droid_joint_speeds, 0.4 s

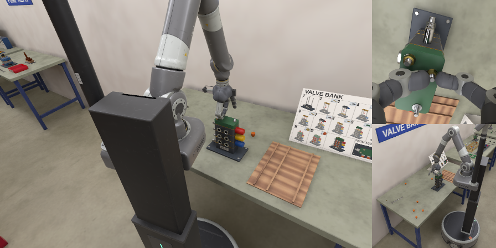R joints 14 26 3 130 -11 28 -12, 453 -73 208, 0 0 -100, 100 -4 0, 6, tips 0 -17 159, 30 101 174, 0 12 161, -30 101 174. Torso joints 938. Base. Camera -457 -360 860, 71 40 -59, 41 -90 -12

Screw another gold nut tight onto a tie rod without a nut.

[0.00, 0.00, 0.00, 0.00, 0.00, 0.00, 0.00, 0.95, 0.000, -0.051, 0.032, 0.000, 0.003, 0.000, 0.000, 0.078, 0.054, 0.000, 0.004, -0.003, 0.000, 0.000, 0.000, 0.000]
